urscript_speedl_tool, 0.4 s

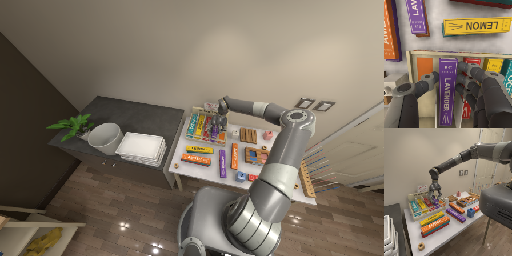R 185 827 600, -10 99 -5, -97 -9 22, 37, tips 0 -32 175, 30 29 178, 0 29 178, -30 29 178. Base. Camera 950, 0 80 61, 100 0 0

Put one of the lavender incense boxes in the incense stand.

speedl(in_tool([-0.003, 0.001, 0.033, 0.00, 0.01, 0.00]), a=5)
rq_move(217)
set_thumb([0.000, -0.011, 0.004])
set_index([0.000, 0.007, 0.002])
set_middle([0.000, 0.007, 0.002])
set_ring([0.000, 0.005, 0.003])
set_base([0.000, 0.000, 0.000])
